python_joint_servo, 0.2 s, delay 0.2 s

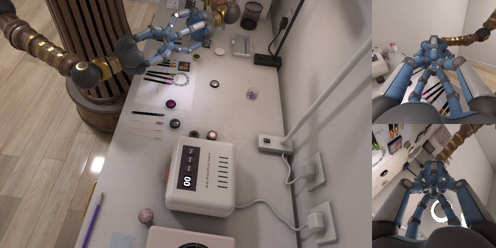R joints 70 21 -89 90 112 -71 -90, 574 20 914, 0 100 1, 0 -1 100, 32, tips 0 -25 179, 26 0 179, 0 26 179, -26 0 179. L joints 73 16 -77 89 105 -85 47, 574 48 915, 0 -100 0, -71 0 71, 26, tips 0 22 180, 23 0 180, 0 -23 180, -23 0 180. Torso joints 391. Camera 1131 -360 1442, -40 38 -84, 61 79 7
right.servo_j([1.219, 0.372, -1.547, 1.564, 1.949, -1.244, -1.576])
right.gripper.move(0.032)
right.move_thumb(0.000, -0.025, 0.179)
right.move_index(0.026, 0.000, 0.179)
right.move_middle(0.000, 0.026, 0.179)
right.move_ring(-0.026, 0.000, 0.179)
left.servo_j([1.268, 0.271, -1.343, 1.551, 1.831, -1.490, 0.824])
left.gripper.move(0.026)
left.move_thumb(0.000, 0.022, 0.180)
left.move_index(0.023, 0.000, 0.180)
left.move_middle(0.000, -0.023, 0.180)
left.move_ring(-0.023, 0.000, 0.180)
torso.move(0.391)

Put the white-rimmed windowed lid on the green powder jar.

right.servo_j([1.213, 0.373, -1.544, 1.563, 1.950, -1.243, -1.577])
right.gripper.move(0.018)
right.move_thumb(0.000, -0.020, 0.176)
right.move_index(0.017, 0.000, 0.175)
right.move_middle(0.000, 0.018, 0.175)
right.move_ring(-0.017, 0.000, 0.175)
left.servo_j([1.267, 0.271, -1.343, 1.549, 1.831, -1.491, 0.822])
left.gripper.move(0.016)
left.move_thumb(0.000, 0.019, 0.177)
left.move_index(0.016, 0.000, 0.175)
left.move_middle(0.000, -0.018, 0.175)
left.move_ring(-0.017, 0.000, 0.175)
